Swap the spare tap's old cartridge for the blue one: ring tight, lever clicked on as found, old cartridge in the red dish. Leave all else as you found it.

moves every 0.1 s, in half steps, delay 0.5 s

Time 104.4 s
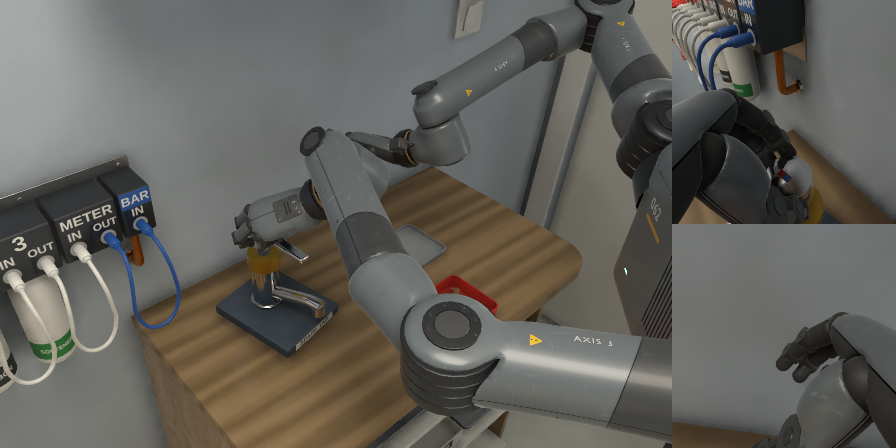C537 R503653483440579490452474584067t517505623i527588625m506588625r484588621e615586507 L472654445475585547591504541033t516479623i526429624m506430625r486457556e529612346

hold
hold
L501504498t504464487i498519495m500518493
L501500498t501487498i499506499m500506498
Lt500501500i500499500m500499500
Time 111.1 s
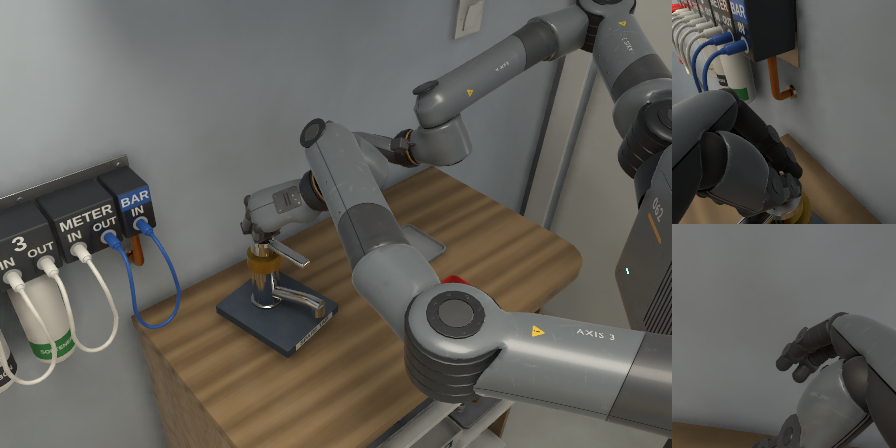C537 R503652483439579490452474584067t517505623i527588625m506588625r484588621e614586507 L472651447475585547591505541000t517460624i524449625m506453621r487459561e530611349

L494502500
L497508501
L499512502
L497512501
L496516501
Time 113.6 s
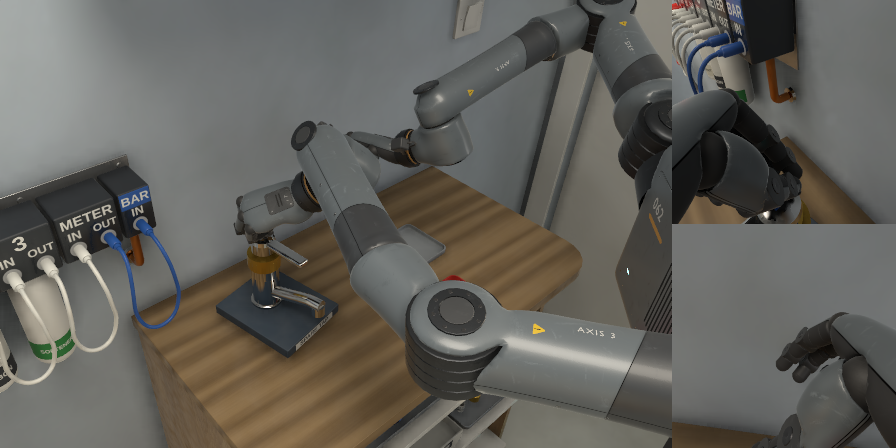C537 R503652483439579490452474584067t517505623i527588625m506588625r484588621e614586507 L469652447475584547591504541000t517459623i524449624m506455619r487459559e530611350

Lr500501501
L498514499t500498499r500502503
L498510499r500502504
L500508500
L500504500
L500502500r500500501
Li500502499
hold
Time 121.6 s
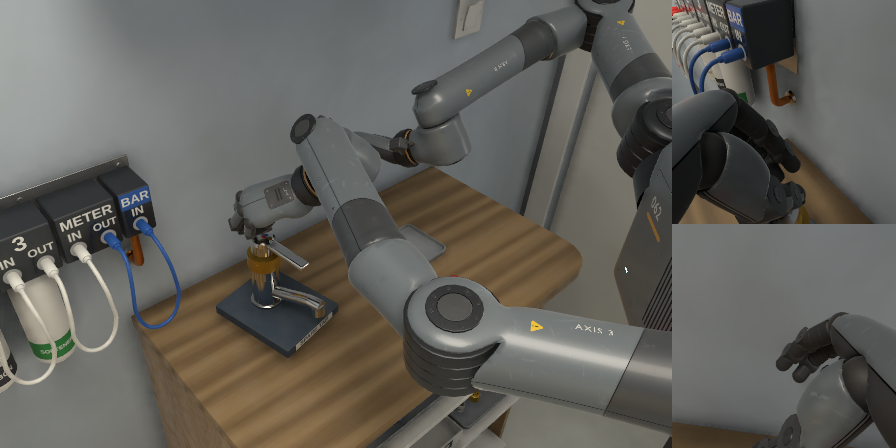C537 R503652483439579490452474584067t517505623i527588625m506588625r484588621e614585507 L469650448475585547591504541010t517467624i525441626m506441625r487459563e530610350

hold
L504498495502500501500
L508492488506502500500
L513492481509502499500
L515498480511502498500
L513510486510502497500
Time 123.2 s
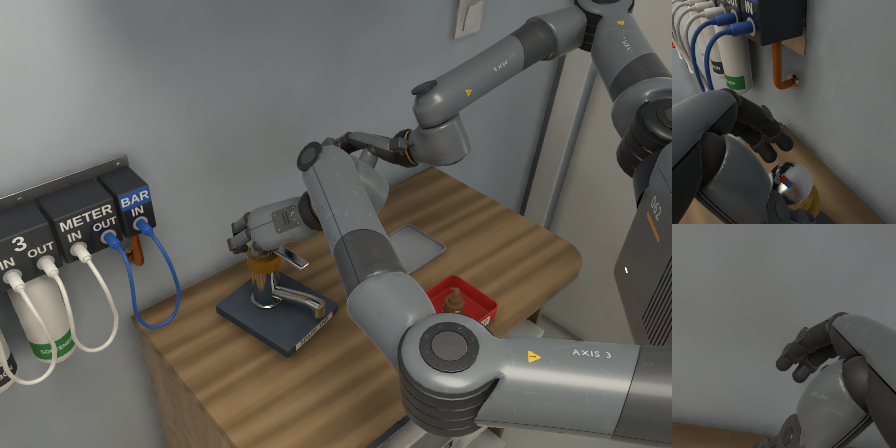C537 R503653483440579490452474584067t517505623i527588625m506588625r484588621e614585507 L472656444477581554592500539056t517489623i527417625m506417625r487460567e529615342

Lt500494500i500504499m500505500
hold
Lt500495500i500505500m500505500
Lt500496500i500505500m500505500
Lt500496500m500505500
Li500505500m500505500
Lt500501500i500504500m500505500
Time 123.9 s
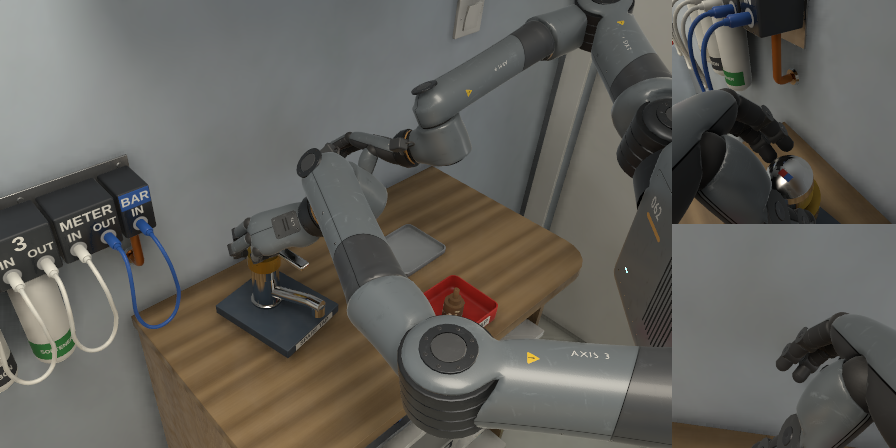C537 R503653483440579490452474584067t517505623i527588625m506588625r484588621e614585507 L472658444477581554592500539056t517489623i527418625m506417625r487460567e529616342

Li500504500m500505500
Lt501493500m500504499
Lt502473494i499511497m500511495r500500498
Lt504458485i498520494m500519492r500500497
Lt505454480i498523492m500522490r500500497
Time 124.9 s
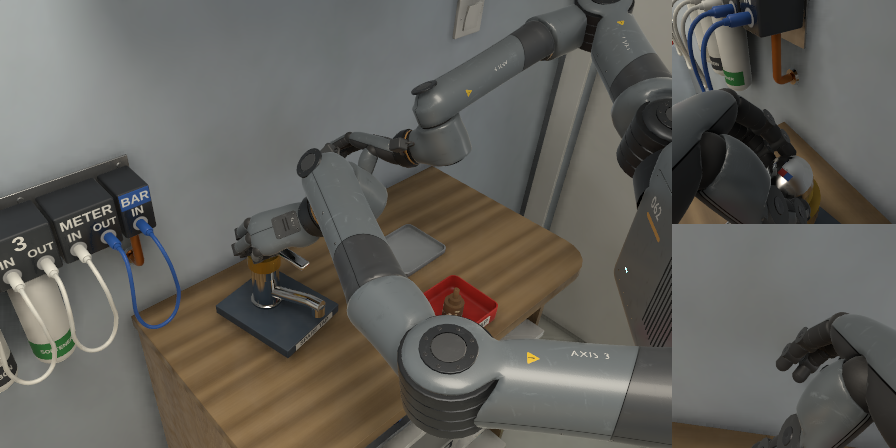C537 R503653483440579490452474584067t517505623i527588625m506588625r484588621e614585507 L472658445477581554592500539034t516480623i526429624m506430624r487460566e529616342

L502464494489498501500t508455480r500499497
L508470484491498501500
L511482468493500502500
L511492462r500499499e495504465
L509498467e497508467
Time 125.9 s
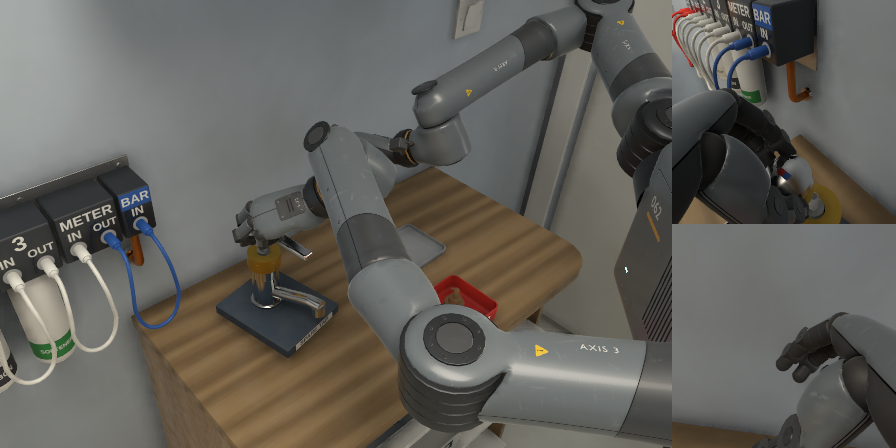C537 R503652483439579490452474584067t517505623i527588625m506588625r484588621e614585507 L474648438475585547592505540033t516478623i526429625m506430624r487459557e528610339

Rt500506500i500495500m500494500r500495500 L496498475503498499500
R499500497i499490500m500490500 L492498449504498499500
R492498487499504496500t500505500i500496500m500495500r500495500 L490498418509498499500
R481498474500506487500t500505500i500496500m500495500r500495500 L494498396511500499500
R464496458502510477500t500504500i500497500r500495500e417488482 L501502386509500499500
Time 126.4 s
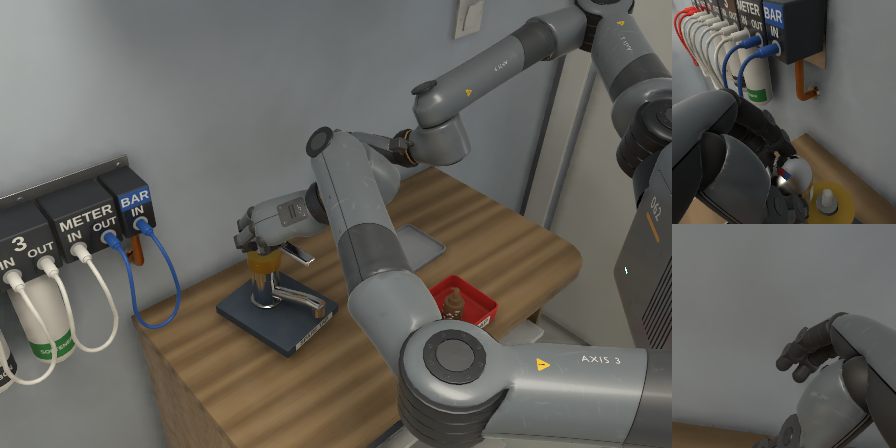C537 R503653483439579490452474584067t517505623i527588625m506588625r484588621e614585507 L475649436475585547592505540033t516478623i526429625m506430624r487458557e528610336

R448496442502514471500t500499500i500499500m500499500 L511506388507500498500
R437496432502516465500t501508499i500495499m500497499 L523508391
R433496424499518460500t500502500i500499500m500500499 L535508393503502499500
R432496421500520458500t500506500i500497500m500498500 L546510397
R432494421501518460500t500499500i500502500m500501500 L552512404498502499500
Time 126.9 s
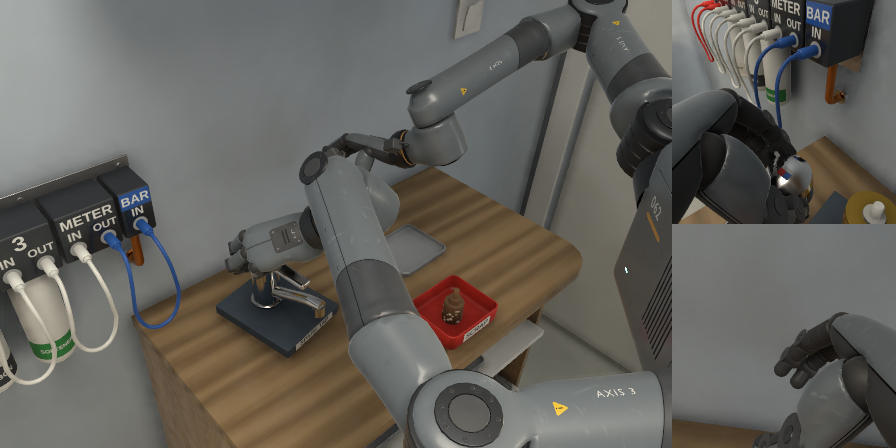C537 R501653481443581491453476585053t517511623i527581625m506580625r484582621e610585507 L473648420475582551591502541033t516478623i526429625m506430624r487458557e529611319

R434496427500516462500t500499500 L550514424
R444498436500514468500m500501500 L538510450499502497500
R459500454500512477500 L520504477
R472500471499508485500
R487500489 L501500503
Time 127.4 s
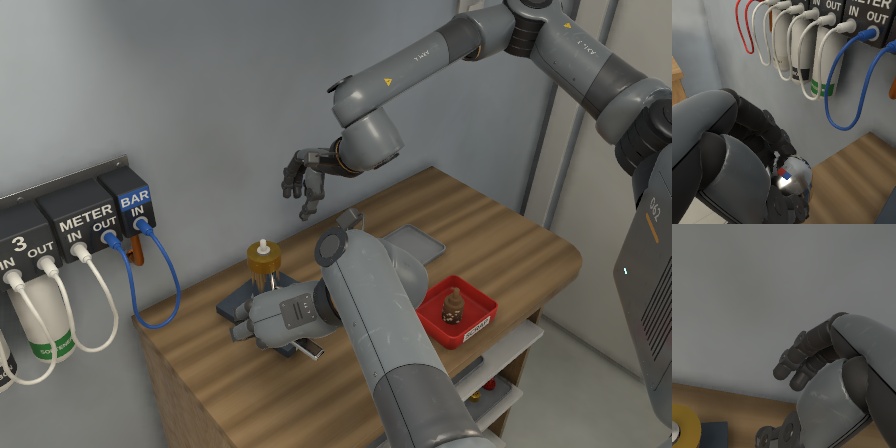C537 R485652463472596498462491592044t517517623i526577625m506577624r485578621e576583492 L480650390475580555591500540033t516478623i526429624m506430624r487458557e541609289

hold
L502498501
hold
hold
hold
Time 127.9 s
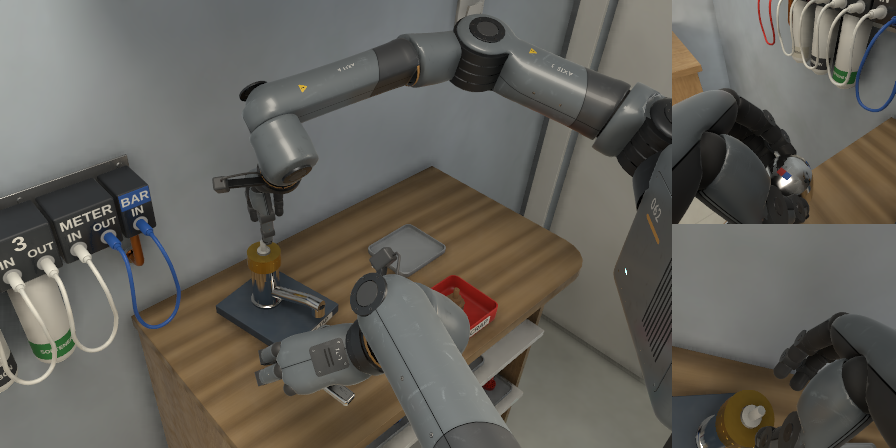C537 R473652447500600500473500596045t517516623i526578625m506578624r485578621e555588469 L489653378477581554592500539033t516478623i526429624m506430624r487458557e550606278

R500502500500488500500t500505500i500495500m500495500r500495500
R500502500500476500500t500511500i499489500m500489500r501489500
R502504501500460500500t500511500i499488500m500488500r501488500
R502504501500448500500t500510500i499490500m500493500r501493500
R502506501499442502500t501509498i500495499m500498499r500495500
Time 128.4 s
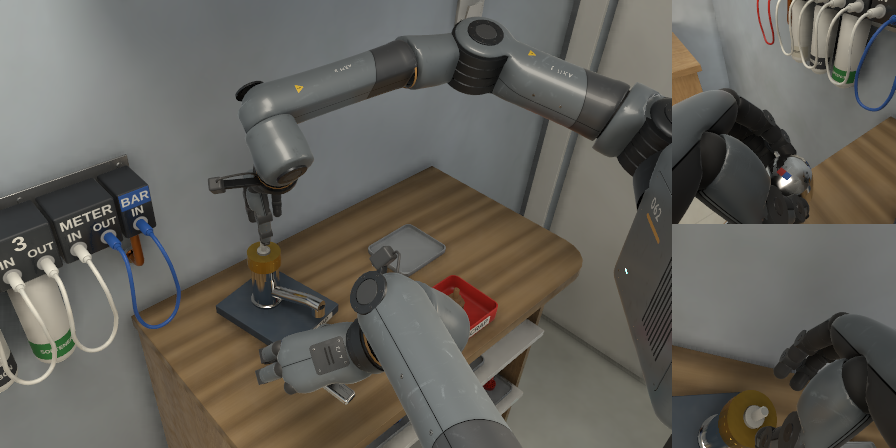C537 R473652447500600500473500596045t517516623i526578625m506578624r485578621e555588469 L489653378477581554592500539033t516478623i526429625m506430624r487458557e550606278

R503506499499440502500t500498500i500499500m500498500r500498500
R503506499500442500500t500499500i500500501m500499500r500498500
R502504501500442500500t501514496i499491498m500496499
R500504500497442501500t500499501i500499500m500499501
R501506498497444501500t500503500i500497499m500499500
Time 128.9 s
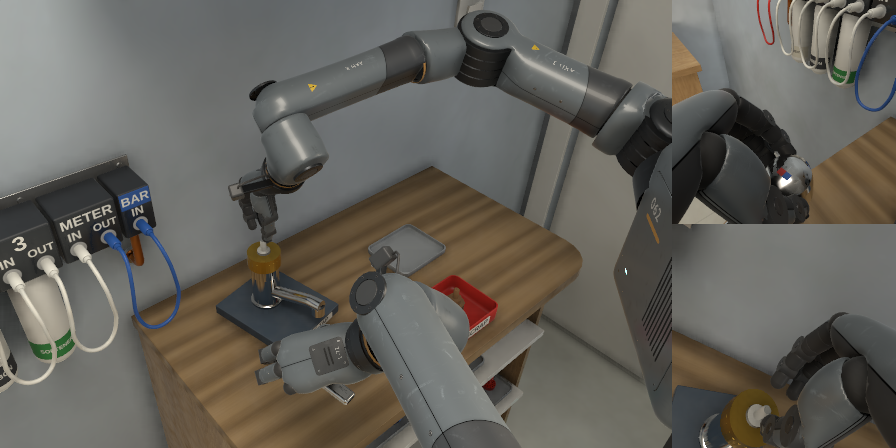C537 R473653447500600500452500587024t517526623i525567625m506567624r486567621e559587475 L489653378477581554592500539033t516478623i526429624m506430624r487458557e550606278

R502510501500454500500t501513495i499492497m500495498
R502514501500466500500t499497501i500502501m500499500
R501518498499482502500m500501501
R501522498498494499500
R500518500t500496501
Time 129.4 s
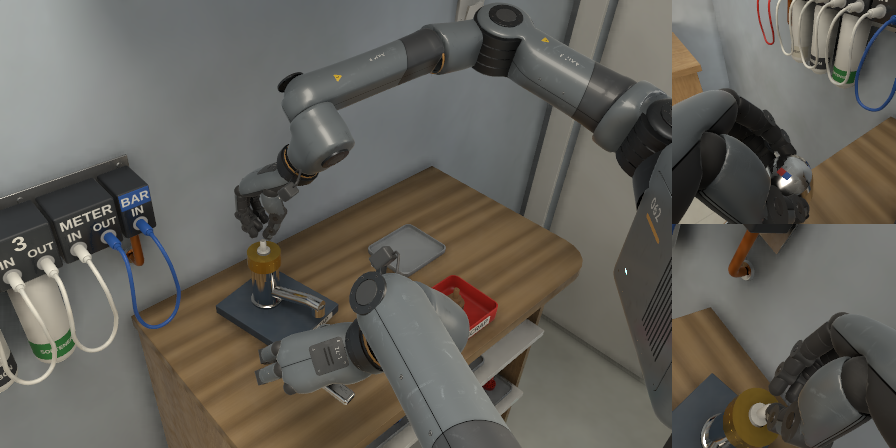C537 R473655447500600500410500544008t518537621i525559624m506563624r486564621e567588487 L489653378477581554592500539033t516478623i526429624m506430624r487458557e550606278

R500514500500500500500i500501500
R500508500
R502502501
hold
hold
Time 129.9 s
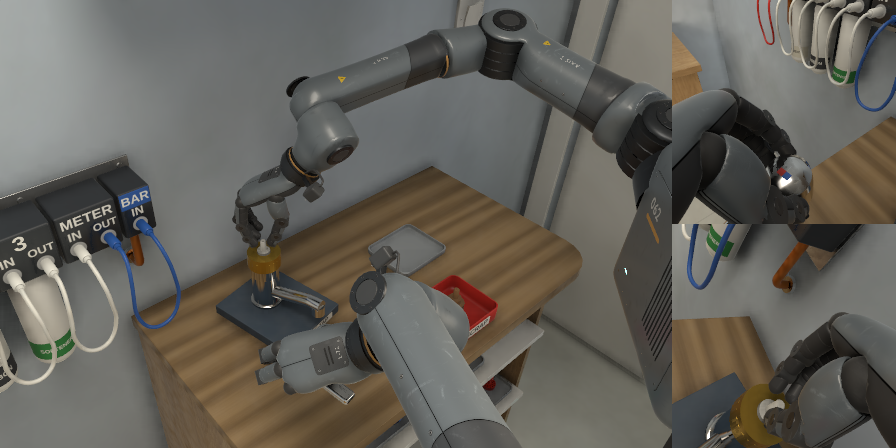C537 R473659446500600500402500518014t516532623i525562625m506562624r486564621e570591491 L489653378477581554592500539033t516478623i526429625m506430624r487458557e550606278

Rt500503500i500496500m500497500r500497500
Rt500505500i499494500m500495500r500495500
Ri499494500m500495500r500495500
Rt500504500i499494500m500495500r500495500
Rt500504500i499494500m500495500r500495500
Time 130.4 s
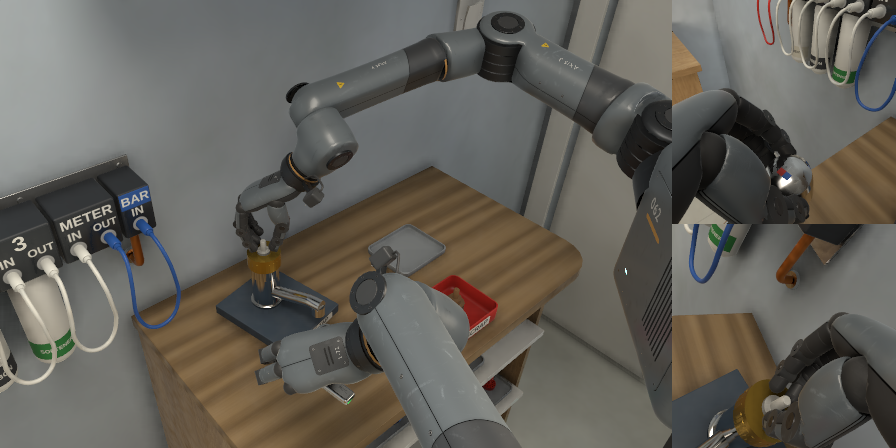C537 R473661447500600500402500518016t517531623i525563625m506563624r486564621e570592491 L489653378477581554592500539033t516478623i526429625m506430624r487458557e550606278

Rt500504500m500495500r500495500
Rt500504499i500495498m500499499r501493500
Rt502514495i499491496m500497498
Rt503523490i499486494m500494496
Rt503524489i499486494m500492496
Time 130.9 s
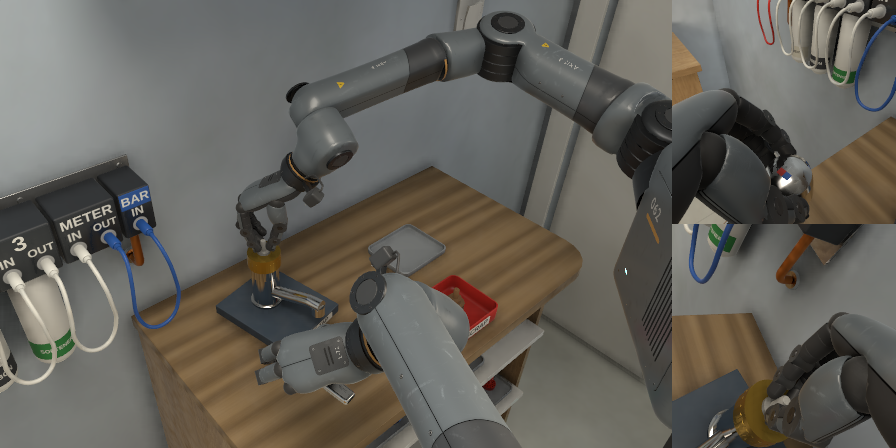C537 R473661447500600500402500518005t517536624i524556625m506557625r486558621e570592491 L489653378477581554592500539033t516478623i526429625m506430624r487458557e550606278

R499500502t503524490i499486494m500491496r500498500 Lt508455480i498526491m500523491r500499500
R497506501i499488495m500490495
R499512504i499489495e497498497
R499520504
R499528504
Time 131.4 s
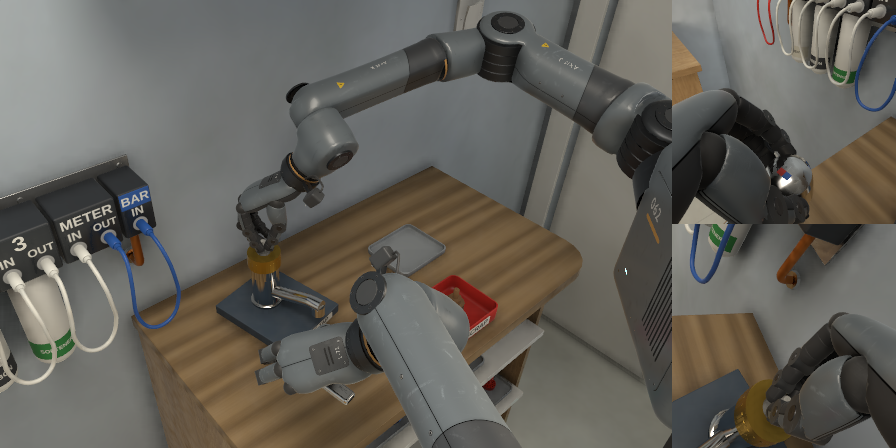C537 R473661446500600500402500518000t517539623i524551624m506556625r487550621e570592491 L489653378477581554592500539033t516478623i526429624m506430624r487458557e550606278

R499536504i499493497m500489496 L497502501
R499542504i499491496m500491497
R498542506
hold
hold
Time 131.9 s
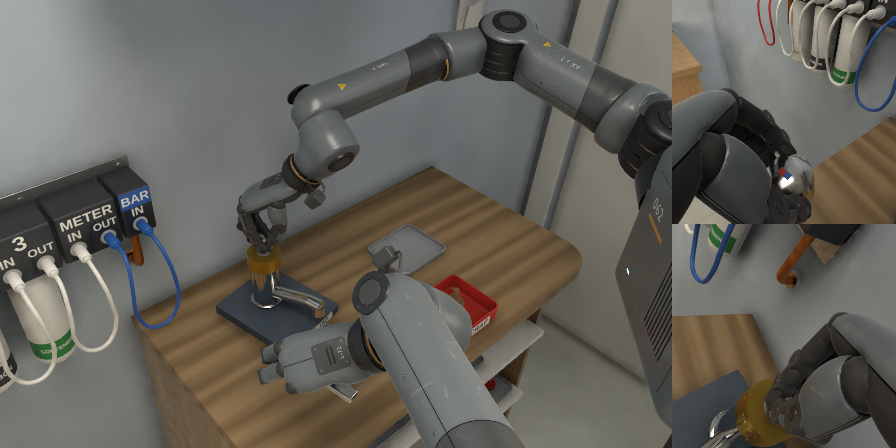C537 R473661446499600500402499518000t516540623i523547623m506556624r487548621e570592490 L489652378477581554592500539033t518479623i526429624m506430625r486457557e550606278

R500548506
R501554504
R502556505
R502560505
hold
hold
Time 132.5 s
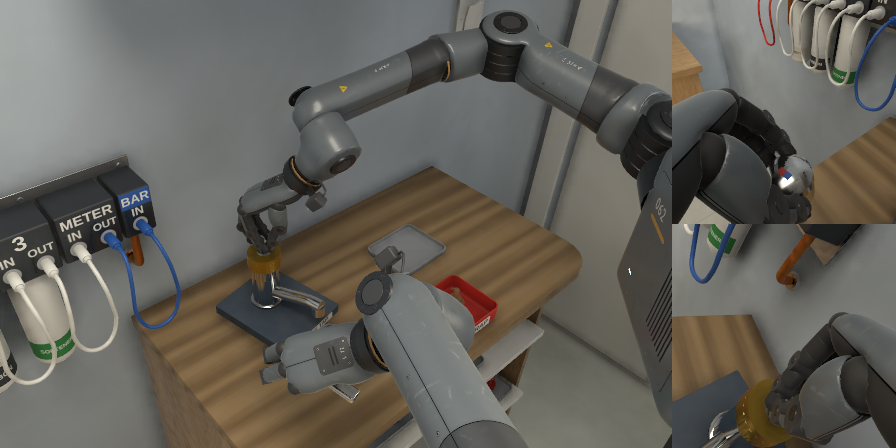C537 R473662446498600501402498518000t516539623i523545622m506556624r487548621e570592490 L490652378477581554592500539033t518479623i526429624m506430625r486457557e550606278

R502562507 Lt505455479
hold
R504562508
hold
R504564508
hold
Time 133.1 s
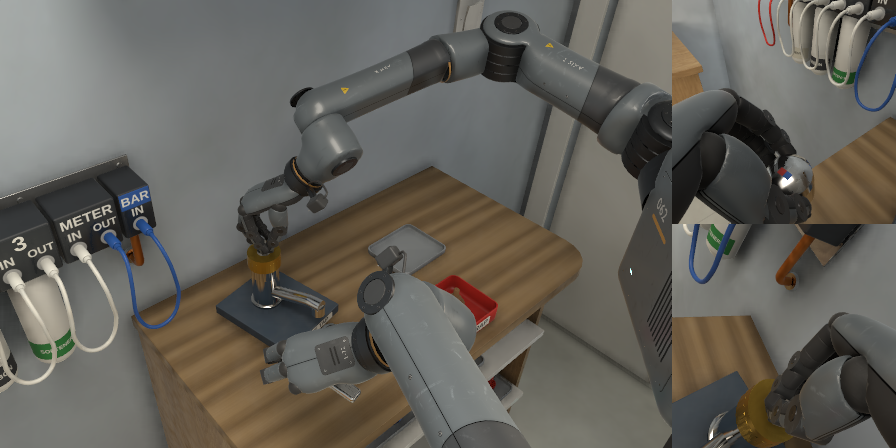C537 R473662446496600501402496518000t515539623i523544622m506556623r487548621e570592490 L490652378476581554592500539033t518479623i526429624m506430625r486457557e550606278

hold
R502550505t502512495i500497498m500495499
R501536504t500499500i500501500m500499500
R499524502i500501500m500501500r500501500
R499512502t500498500i500502500r500502500
R499502502t500498500i500504501m500503501r500503500
R499496502t500498500i500505501m500504501r500504500
R499494502t501494500i502517502m500510501r499509500
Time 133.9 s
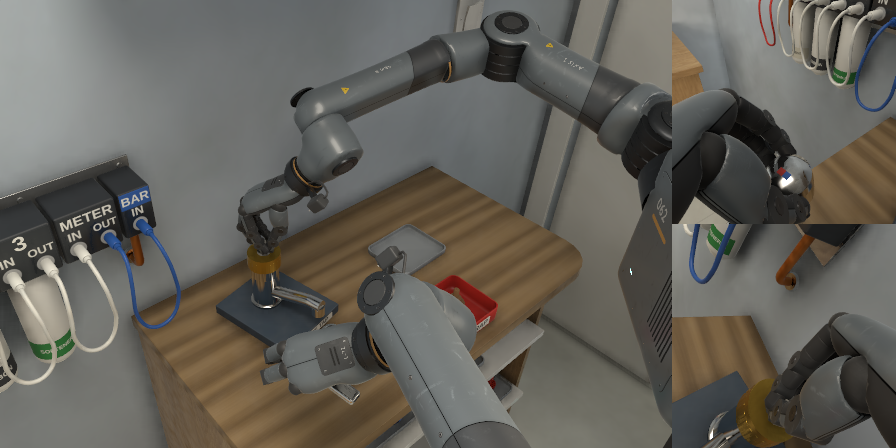C537 R473662446497600501402497518000t515539623i523545622m506556623r487548621e570592490 L490652378476581554592500539033t517478623i526429624m506430625r486457557e550606278

R501494503t502495500i502521502m500511501r499513500
R501496503i502520502m500505501r499509500
R500498500i501507502m500499501r499506500
Ri500499501m500496500
Ri500496500m500497500
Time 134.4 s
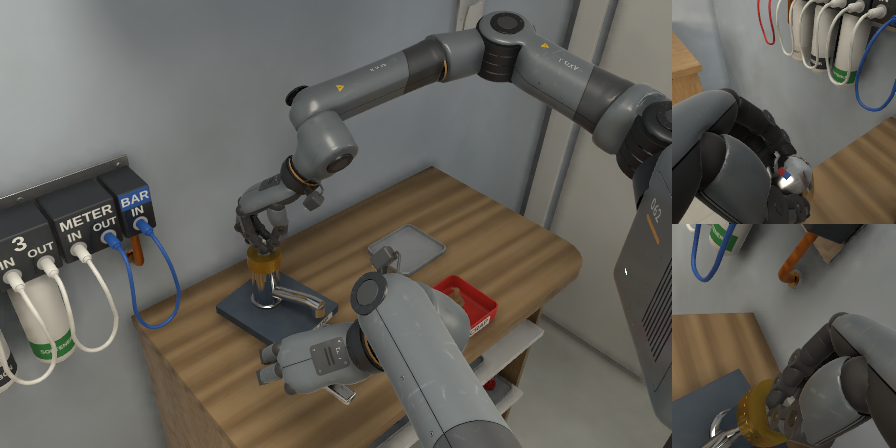C537 R473662446500600500402500518001t515535623i523546621m506559623r487551621e570592490 L489653378477581554592500539033t517478623i526429624m506430625r486457557e550606278

Ri500497500 Lt505455480m500523490
hold
R502500501500502500500t500496500i500503500m500504500r500504500
R500500500500516500500t500490500i501509500m500510500r499510500
R500500500500530500500t500485500i501514500m500514500r499512500
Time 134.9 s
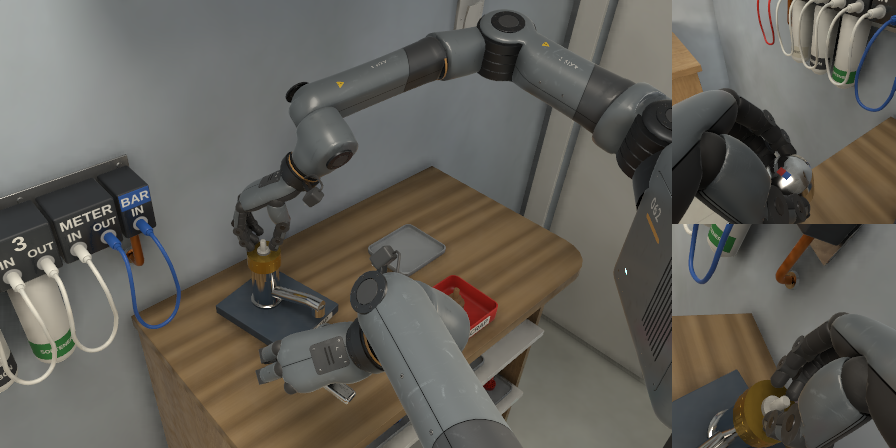C537 R473661447500600500402500518020t516530623i525568625m506566625r486563621e570592490 L489652378477581554592500539033t517478623i526429624m506430625r486457557e550606278

R500500500500536500500t500483500i502516500m500516500r499514500
R500500500500536500500t500485500i501514500m500514500r499515500
R500502500500536500500
R500500500503536499500
R500500500501536498500
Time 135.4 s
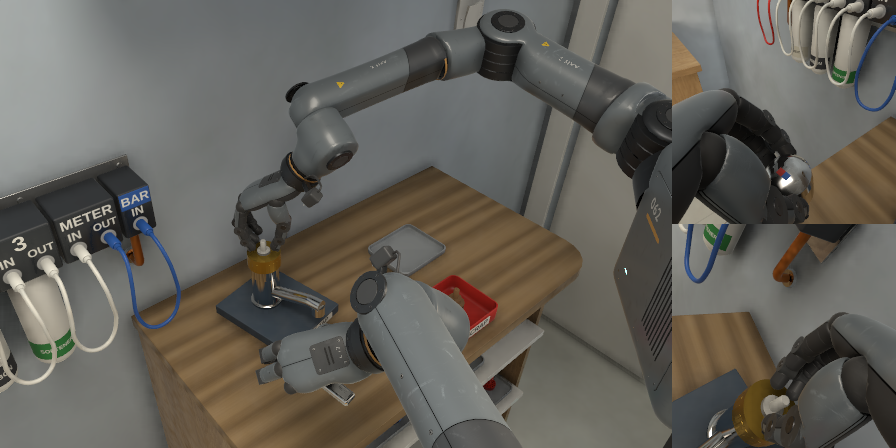C537 R473661447500600500403500523026t516526623i525568625m506568624r485569621e570591490 L489653378477581554592500539033t516478623i526429624m506430625r486457557e550606278

R500500500500536500500
R500500500500536500500
R500500500500536500500
R500502500503536499500
R500500500503538499500
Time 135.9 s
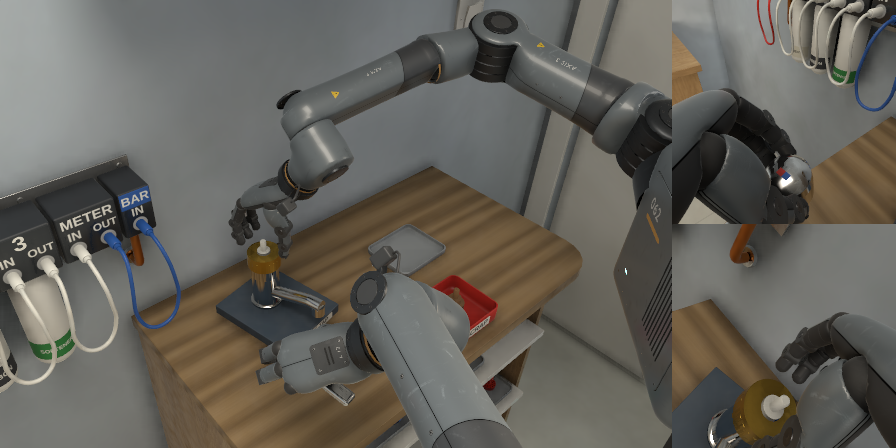C537 R473661447500600500416500554064t516506623i527587625m506587625r484587621e565590484 L489653378477581554592500539033t516478623i526429624m506430625r486457557e550606278

R500500500500538500500
R500500500500536500500
R502500501500534500500
R500502500500532500500
R500508500501520498500
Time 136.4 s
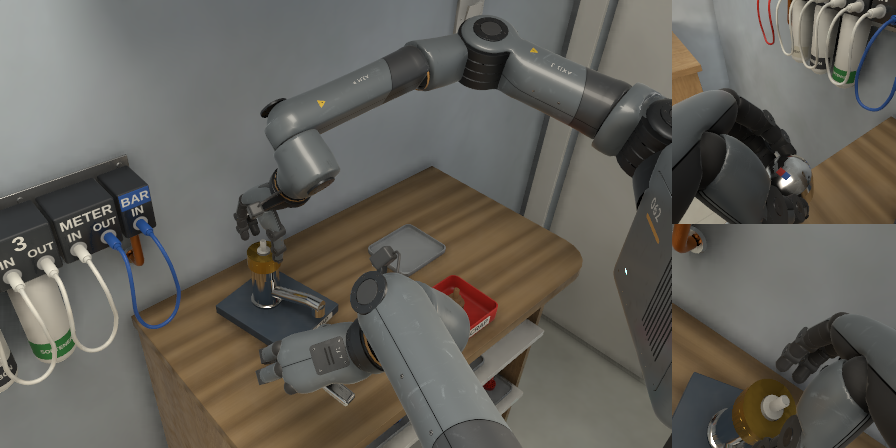C537 R473661447500600500440500580065t516506623i527587625m506587625r484588621e559590477 L489653378477581554592500539033t516478623i526429624m506430625r486457557e550606278

R500514500501508498500
R500522500
R500528500
R500524500
R502518501
